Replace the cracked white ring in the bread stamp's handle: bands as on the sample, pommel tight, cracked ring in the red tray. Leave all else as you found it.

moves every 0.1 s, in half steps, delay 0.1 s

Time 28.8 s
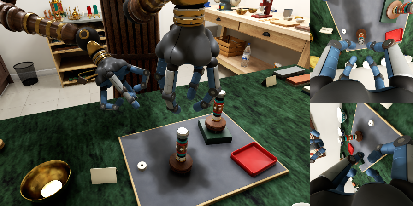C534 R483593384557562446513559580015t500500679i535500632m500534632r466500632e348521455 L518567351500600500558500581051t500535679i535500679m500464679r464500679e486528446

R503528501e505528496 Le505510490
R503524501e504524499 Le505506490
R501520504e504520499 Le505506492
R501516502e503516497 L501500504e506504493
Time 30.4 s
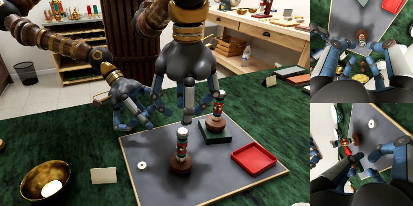C534 R495606373557562446512558580015t500500679i535500632m500534632r466500632e361529448 L518576351500600500600500491051t500535679i535500679m500464679r464500679e492540447

R541516463 L500528504500602500500e531522503
R535514469 L500526504499596503500e529518504
R528510478 L501522504499584503500e527514503
R513504490 L500510504498550501500
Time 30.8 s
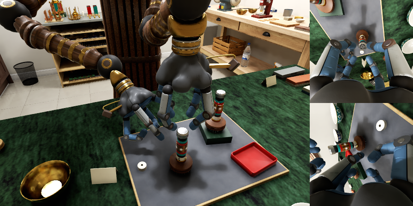C534 R503610365557562446512558580015t500500679i535500632m500534632r466500632e373530444 L517582351500600500566500425051t500535679i535500679m500464679r464500679e498546449

R502500499 L500502504500516500500
hold
hold
hold
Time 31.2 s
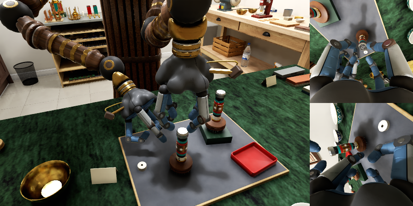C534 R504610364557562446513559580015t500500679i535500632m500534632r466500632e375530444 L517583352500600500554500416051t500535679i535500679m500464679r464500679e500548449

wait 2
L499496503
hold
L499498503
hold
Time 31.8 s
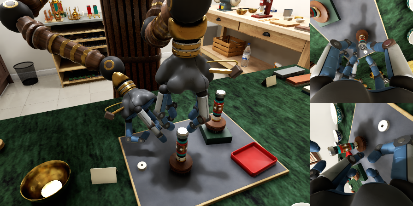C534 R504610364557562446513559580015t500500679i535500632m500534632r466500632e375530444 L517583352500600500555500416051t500535679i535500679m500464679r464500679e500548449

hold
R516502485 L504512499t500498499i497500499m500503499r503500499
R531506469 L504526494t500495498i493500497m500507497r507500497
R536510465 L504532494t500499499i498500499m500502499r502500499
R532514471 L504528499t500497499i495500498m500505498r505500498
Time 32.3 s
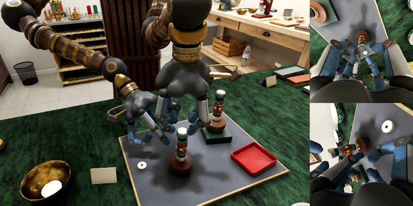C534 R508611361557562446512559580015t500500679i535500632m500534632r466500632e381529442 L518586351500600500555500416046t500533678i533500678m500467678r467500678e501548449

R519518484 L501524502t500503502i504500502m500496502r496500502
R505520496 L500518504t500502502
R498520501 L498508505m500496502r496500502
R500518504
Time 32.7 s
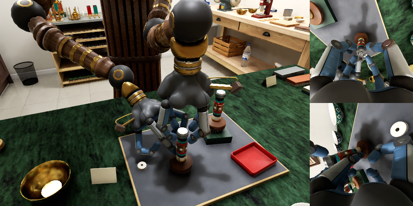C534 R513616356557562446512558580015t500500679i535500632m500534632r466500632e389530441 L518592350500600500555500416048t500534679i533500678m500467678r467500678e502550450

R500510504
L500500500
hold
Rt500502499
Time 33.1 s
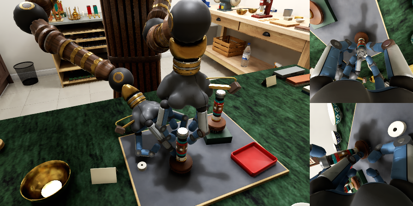C534 R512617356557561446513559580016t500498679i535500632m500534632r466500632e389532442 L518592350500600500555500416049t500535679i535500679m500466679r465500679e502550450

Lt500497500i498500500m500503500r502500500
R500510500t500502499 Lt500494500i495500500m500505500r505500500
R502512499 L501500502t500492500i493500500m500507500r507500500
Rt500502499 Li489500500m500511500r511500500
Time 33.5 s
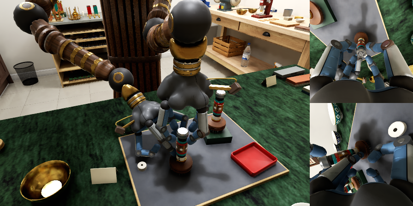C534 R512617356558561446513559580015t500499679i535500632m500534632r466500632e389532442 L518592350500600500555500416044t500532679i533500679m500468679r467500679e502550450

Lt500494500i495500500m500505500r505500500
Lt500495500i495500500m500506500r506500500
Lt500495498i494500497m500506497r506500497
Lt500491494i485500492m500515492r514500492
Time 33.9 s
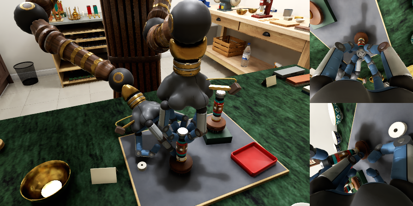C534 R513617356558561445513559580014t500500679i535500632m500534632r466500632e389532442 L518592350500600500555500416029t500524680i526500679m500475679r475500679e502550450

L501500502500492500500t500488493i481500490m500519489r517500490
L501498502500456500500t500490494i484500491m500516491r514500492
L501496502500418500500t500487493i481500489m500519489r518500490
L501498502500400500500t500486492i479499488m500521488r520500489e474480493
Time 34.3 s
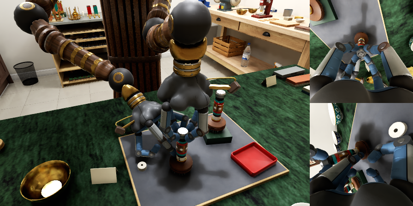C534 R513617356558561445513559580014t500500679i535500632m500534632r466500632e389532442 L518592350500600500566500425026t500523678i523500678m500477678r477500678e501549450

L501498502500398500500t500483490i475499485m500525484r524500485
L500498500500400500500t500480488i471499482m500530481r528500482
L501498502500400500500i470499481r529500482
L501498502500402500500t500479487i469499480m500531480r529500481e478478493
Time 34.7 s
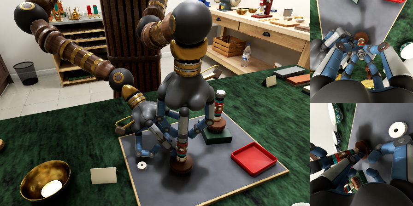C534 R513617356558561445513559580015t500500679i535500632m500534632r466500632e389532442 L518593350499600500600501493025t500523678i523500678m500478678r478500677e496547450

L501498502500402500500
L499500503502402499500
L499500503502404499500t500479487i469500480m500532479r530500480
L498498501500404500500t500478487i468500479m500533478r531500480e482476492
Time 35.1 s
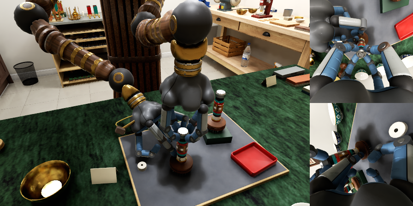C534 R513617356558561445513559580015t500500679i535500632m500534632r466500632e389532442 L518593350500600500576501564025t500522677i523500677m500478678r478500677e491543449

L498498501500402500500e476470492
L501498502500402500500e463452488
L501498502500404500500e451432485
Rt500502498 L498498501500406500500e460434485
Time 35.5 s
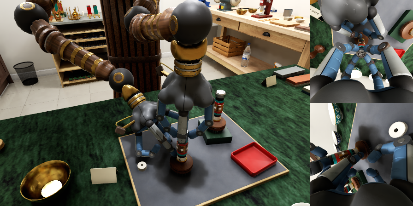C534 R513617356558561445513559580015t500499679i535500632m500534632r466500632e389532442 L519593350499600500511501599025t500522677i523500678m500478678r478500677e484537448

L496500501502408499500
Rt500503498 L499500503502408499500e495474493
Rt500504498 L501500502500406500500
L499500503500406500500
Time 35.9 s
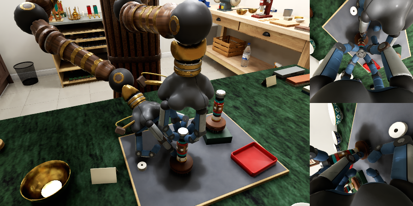C534 R513617356558561445513559580016t500499679i535500632m500534632r466500632e389532442 L518593350500600500442500582025t500522677i523500677m500477678r478500677e477527446

Rt500504498 L499500503500408500500
L500500500500408500500e502482493
L500500500500406500500
Rt500505498 L501500502500406500500
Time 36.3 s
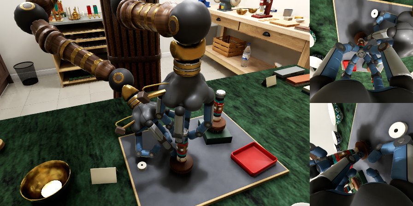C534 R513617356558561445513559579016t500499679i535500632m500534632r466500632e389532442 L518593350500600500403500523025t500522677i523500677m500478678r478500677e475524446

L501500502500408500500e503484492
L501500502500408500500
Rt500504498 L499500503498406501500
Rt500503498 L501500502498406501500t500479487i468499479r530501481
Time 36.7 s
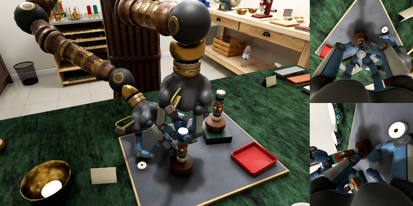C534 R513617356558561445513559579015t500500679i535500632m500534632r466500632e389532442 L518593350500600500412500453025t500522677i523500678m500478678r478500677e474520445

Rt500504497 L501500502501406502500e509484490
Rt500502498 L501500502501406502500t500483490i474499484m500527483r524501485
Rt500504497 L500500500500408500500t500493497i489500495m500511495r510500495e505474490
L501500502500408500500t500501500i501500500m500499500r500499500e500456489
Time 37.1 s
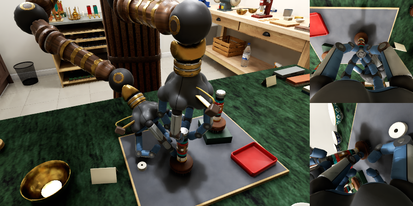C534 R513617355558561445513559579015t500499679i535500632m500534632r466500632e389532442 L518593350500600500466500406025t500523677i523500678m500478678r478500677e473518445

R500506504t500505497 L501500502500432500500m500499500r499500500
R498498505t500506497 L501500502500470500500t500501500i501500500m500498500r499500500
R498494505 Lt500502499i501499499m499498499r498500499
L501500502t500505500i504499500m499495500r495500500
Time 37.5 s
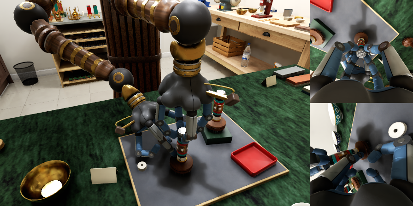C534 R512617356557561446513559580014t500501678i535500632m500534632r466500632e389531442 L518593350500600500515500401030t500525678i526501678m501475678r476499678e472512444

Rt500500501 Lt500507500i507499500m499492500r492501500
Rt500496502 Lt500505501r493501501
Rt500496502 Lt500503501i504500501m500496501
Lm500499501r498500501
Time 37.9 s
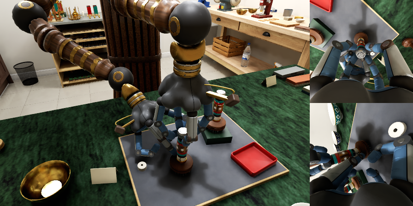C534 R512616356557562446513559580012t500503678i535500632m500534632r466500632e389531442 L518593350500600500515500401043t500531678i531500678m500468678r470500678e472512444

hold
hold
hold
L501496504500540500500
L501496504500582500500
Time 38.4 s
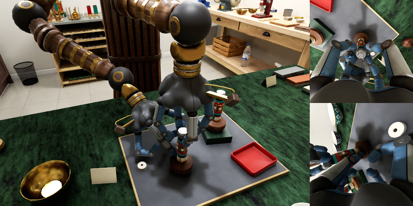C534 R512616356557562446513559580014t500500679i535500632m500534632r466500632e389531442 L518593350500600500510500400045t500532679i533500679m500467679r468500678e472512444

R501498502 L501498502499594498500
L501498502500594500500
L499496503500594500500e513508495
L501498504498594501500
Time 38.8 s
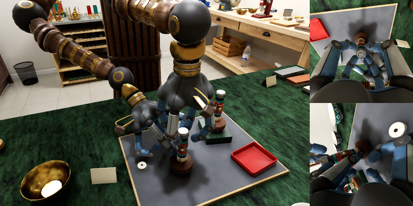C534 R512616356557562446513559580014t500500679i535500632m500534632r466500632e389530441 L518592350500600500441500419045t500532679i533500679m500467679r468500678e473515445

L501496504498594501500
L501496504500594500500e515508494
L501496502500594500500
L501496502500594500500
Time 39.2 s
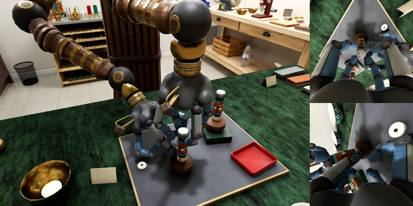C534 R512616356557562446513559580014t500500679i535500632m500534632r466500632e389531441 L518592350500600500402500479045t500532679i533500679m500467679r468500678e472517445

L501500504500594500500e518510495
L500500504500594500500
L499498503500594500500
L499498503500592500500e516512496
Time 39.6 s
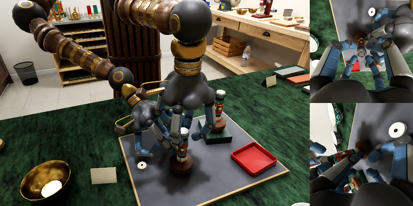C534 R512616356557562446513559580014t500500679i535500632m500534632r466500632e389530441 L518592350500600500413500550045t500532679i533500679m500467679r468500678e473520446

L501498502500592500500
L499498503500594500500
L501500504500594500500e516510498
L501498502500594500500
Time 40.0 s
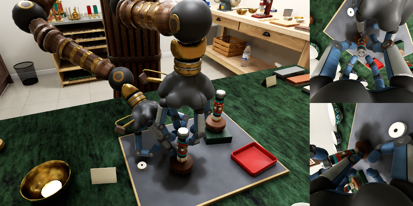C534 R512616356557562446513559580014t500500679i535500632m500534632r466500632e389531441 L518592350500600500469500595045t500532679i533500679m500467679r468500678e475523446

L499498503500594500500
L500500504500594500500e516514498
L501498504500594500500
L501498502500594500500
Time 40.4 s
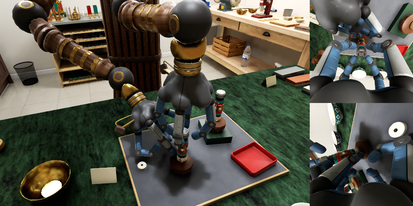C534 R512616356557562446513559580014t500500679i535500632m500534632r466500632e389531441 L518592350500600500540500591045t500532679i533500679m500467679r468500678e476526447

L501500502500594500500e519512499
R501500504 L499498503498594501500
R501506504 L499498503498594501500
R501510502 L500498504499594498500i499500500e518512495
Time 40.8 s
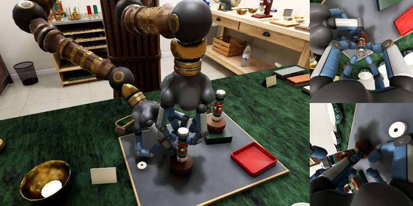C534 R513617356557562446513559580014t500500679i535500632m500534632r466500632e389531442 L518592350500600500591500541045t500532679i533500679m500467679r468500678e479530447

R501510502 L501498504499594498500t500494500i494500500m500506500r505500500
L501500502500596500500t500489500i489500500m500511500r511500500
L503502501500582500500t500497499i495500498m500505498r505500499e519508495
R500510500 L502500499500542500500t500492496i487500494m500513494r512500495
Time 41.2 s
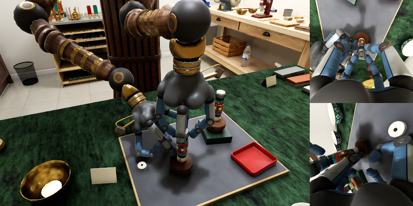C534 R513617356558561446513559580015t500500679i535500632m500534632r466500632e389532442 L518592350500600500595500470032t500525679i526500679m500474679r474500679e482535448

Lt500488493i482500490m500518490r518500490
L499498503500500500500
Lt500491495i485500492m500515492r515500492
L501496502500484500500t500490495
L501496502500448500500i485500492m500515492r516499492
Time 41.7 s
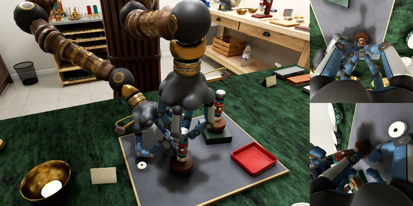C534 R513617356558561446513559580015t500500679i535500632m500534632r466500632e389532442 L518592350500600500591500459026t500523677i523500677m500477677r477500677e482535448

L501498502498418501500t500489494i483500491m500517491r517499491
L501498502498406501500r517500490e487470490
L501498502501404502500
L499498503501406502500e496472489
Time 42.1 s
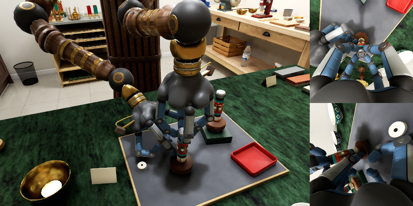C534 R513617356558561446513559580015t500500679i535500632m500534632r466500632e389532442 L518592350500600499599500513026t500523677i523500677m500477677r477500677e479532447

L501498502500406500500
L501498502500406500500
L499498503502406499500e501478491
L501498502500406500500
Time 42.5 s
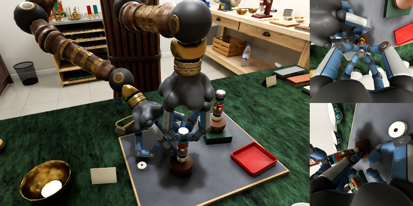C534 R513617356558561446513559580015t500500679i535500632m500534632r466500632e389532442 L518592350500600500558501582026t500523677i523500677m500477677r477500677e476526446

L501498502500406500500
L501498502500406500500e503480490
L500500500500406500500
L499498503500406500500
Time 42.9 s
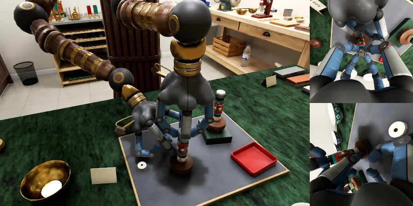C534 R513617356558561446513559580015t500500679i535500632m500534632r466500632e389532442 L518592350500600500498500600026t500523677i523500677m500477677r477500677e475523446

L501498502500406500500e503484492
L501500502500406500500
L499500503498406501500
L499498503498406501500e503486492
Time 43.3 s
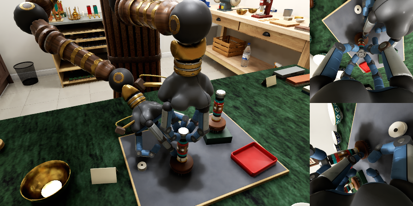C534 R513617356558561446513559580015t500499679i535500632m500534632r466500632e389532442 L519592350500600500431500573026t500523677i523500677m500477677r477500677e474520445

Rt500501499 L499498503501406502500
L501500502500406500500
L501500502500406500500e506488493
L499500503500406500500
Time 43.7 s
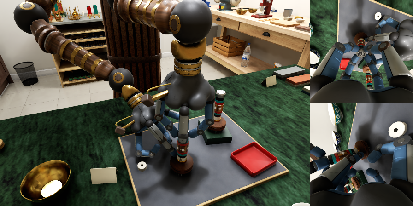C534 R513617356558561446513559580015t500499679i535500632m500534632r466500632e389532442 L519592350500600500400500508026t500523677i523500677m500477677r477500677e473518445

L501500502500406500500
Rt500502499 L499500503500406500500i482499490r516500491e506488493
L499500503500406500500
L501500502500406500500
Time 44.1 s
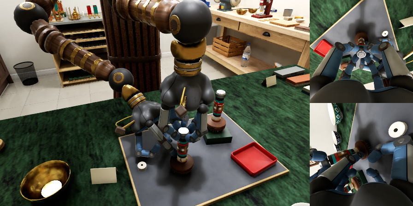C534 R513617356558561446513559580016t500499679i535500632m500534632r466500632e389532442 L519592350500600500420500439026t500523677i523500677m500477677r477500677e473515444

L501500502500406500500t500491496i486499493m499514493r513500494e510490492
Rt500503499 L499500503500406500500t500497499i494500498m500506498r505500498
L499500503498406501500t500501500i501500500m500499500r499500500
R499506503 L501500502498428501500m500499500
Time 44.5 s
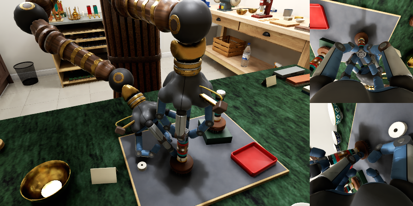C534 R513617356558561446513559580015t500499679i535500632m500534632r466500632e389532442 L518592350500600500481500402027t500524677i523500677m500477677r477500677e472513444

R499498503 L501500502500466500500t500501499i501500499m500498499r498500499e509492495
R499494503 Lt500502500i502499500m500498500r498500500
Lt500504500i503499500m499496500r496500500
Rt500499500 L500498504t500503500i503500500r497500500
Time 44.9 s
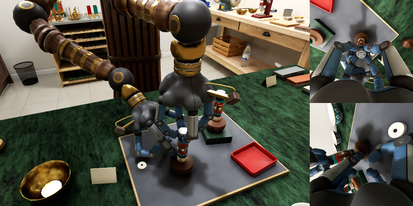C534 R512617356557562446513559580013t500501678i535500632m500534632r466500632e389531442 L519592350500600500515500401032t500526677i526500677m501474677r474500677e472511444

Lt500502500i503500500m500497500r498500500
Lt500503501i503500501m500497501r497500501
Lt500503501i503500501m500497501r497500501
L501498502500506500500t500503501i503500501m500497501r497500501
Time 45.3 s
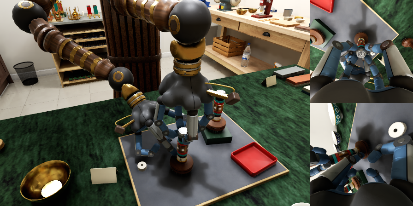C534 R512616356557562446513559580014t500501678i535500632m500534632r466500632e389531441 L518592350500600500514500401039t500529677i529500677m500471677r471500677e471511444

R501498504 L501498502500540500500t500502501m500498501r497500501e518520495
R503498503 L501498504500574500500i502500501r498500501
L501500504500588500500
L501496502500592500500e515508494
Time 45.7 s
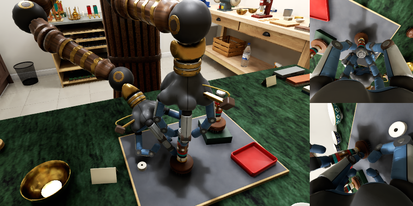C534 R513616356557562446513559580014t500500678i535500632m500534632r466500632e389531441 L519592350500600500484500401045t500532679i532500678m500468678r468500678e472514445

L501498502500592500500
L499498503500590500500
L500498504500590500500e514510497
L501496502500592500500
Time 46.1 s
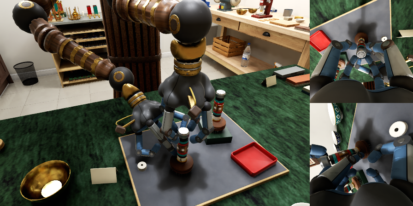C534 R513616356557562446513559580014t500500678i535500632m500534632r466500632e389531441 L519592350500600500424500435045t500533679i532500679m500468679r468500678e473517445

L501496502500594500500
L501500504500596500500e514510497
L501498504500596500500
R499498503 L499498503501594502500
